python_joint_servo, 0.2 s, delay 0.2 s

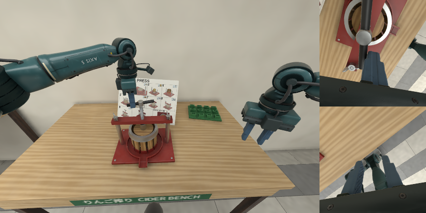R joints 131 72 -122 120 -76 92 71, 366 -324 249, 0 -1 -100, -45 -89 1, 34. L joints 104 21 -90 74 -78 98 -26, 525 92 290, -1 0 -100, -99 -16 1, 0. Torso joints 406. Base. Head -2 34. Camera 118 -4 553, 83 -3 -56, -4 -100 0
right.servo_j([2.292, 1.262, -2.124, 2.099, -1.327, 1.600, 1.246])
right.gripper.move(0.034)
left.servo_j([1.813, 0.367, -1.572, 1.300, -1.363, 1.715, -0.457])
left.gripper.move(0.000)
torso.move(0.406)
base.move(0.000, 0.000, 0.000)
head.move(-0.042, 0.594)

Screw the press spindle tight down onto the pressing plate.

right.servo_j([2.293, 1.262, -2.124, 2.100, -1.327, 1.601, 1.247])
left.servo_j([1.833, 0.244, -1.571, 1.110, -1.357, 1.739, -0.410])
left.gripper.move(0.042)
head.move(-0.043, 0.594)
